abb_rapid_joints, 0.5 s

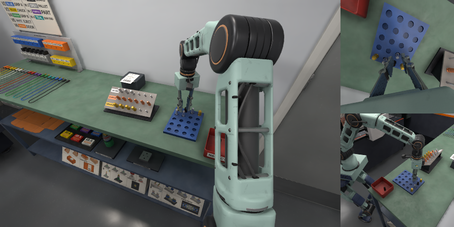R joints 12 35 12 81 -7 65 -8, 589 -36 73, 0 1 -100, -16 99 1, 28. Torso joints 298. Base. Camera 3 123 562, 74 -11 -66, -15 -99 0
MoveAbsJ [11.6,34.6,11.7,81.1,-6.8,65.3,-8.1], vmax, fine, tool0;
g_MoveTo 27.6;
Set_torso [297.6];
Set_base [0.0,0.0,0.0];

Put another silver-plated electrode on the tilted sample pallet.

MoveAbsJ [11.5,36.5,11.3,83.2,-7.2,61.3,-7.9], vmax, fine, tool0;
Set_base [0.1,-0.2,0.0];
